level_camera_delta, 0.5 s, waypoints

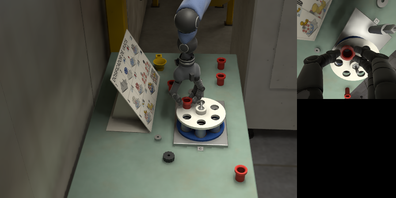R 122 1060 1407, 1 100 1, 92 -1 40, 34, tips 0 -28 175, 15 29 177, -15 29 177. Base. Camera 2009, -2 60 80, 100 3 0

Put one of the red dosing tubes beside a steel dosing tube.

R500512500500500500485t500521491i500483495m500481494
